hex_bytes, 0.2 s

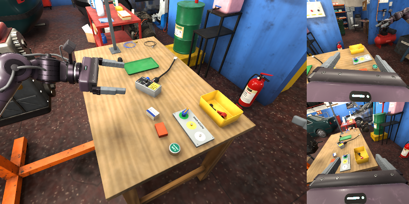R 442 331 267, -34 34 88, 94 12 32, 110. L -107 302 413, 95 25 18, 14 16 -98, 110. Camera 620, 0 71 70, 100 0 0

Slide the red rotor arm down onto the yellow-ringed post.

7FE7F78408047B57DD5D1800800800800800800000
